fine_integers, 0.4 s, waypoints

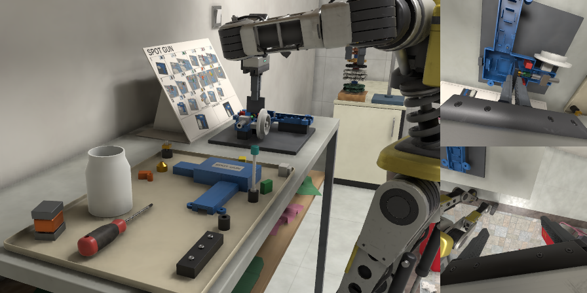R 330 -309 221, 0 0 -100, 71 -71 0, 110. L 483 7 121, 0 1 -100, -34 94 1, 8. Base. Camera -328 1050 391, 64 -70 -31, -74 -68 1
33031,-30921,22100,29020,11982,1,11000,48338,668,12094,5398,-30934,-101,761,0,0,0

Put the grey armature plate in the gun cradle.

33016,-30932,22094,29026,11980,1,11000,48406,596,11894,5416,-30925,-74,691,6,-9,-4
